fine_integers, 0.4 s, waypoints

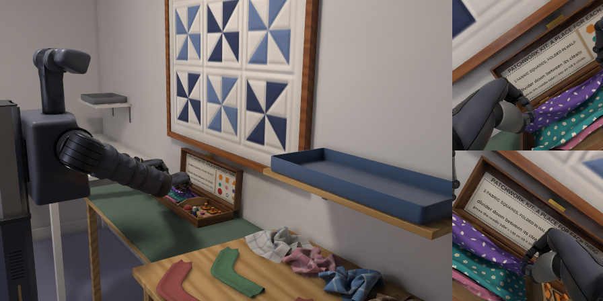R 645 187 77, 56 14 -81, 82 6 57, 0, tips 15 39 124, 17 53 125, 7 44 65, -10 42 58, -21 41 53. L 634 375 90, 56 -16 -82, -82 8 -57, 0, tips 16 -40 123, 17 -54 124, 6 -45 63, -10 -43 56, -22 -41 51. Base. Camera -282 -1462 705, 55 80 -23, 82 -57 1
64466,18738,7722,18090,20135,7194,0,1466,3880,12377,1662,5326,12495,673,4405,6504,-1044,4232,5802,-2138,4098,5274,63433,37483,9016,-17883,20462,-7328,0,1617,-4005,12298,1748,-5420,12396,632,-4516,6288,-977,-4340,5636,-2201,-4137,5137,0,0,0

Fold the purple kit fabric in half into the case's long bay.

64153,18741,7580,18039,20062,7333,0,1558,4477,12182,1749,4778,12298,670,4404,6514,-1064,4236,5799,-2080,4099,5278,63166,37472,8829,-17847,20412,-7429,0,1675,-5037,11914,1868,-4447,11998,631,-4515,6275,-985,-4356,5619,-2145,-4160,5172,0,0,-3
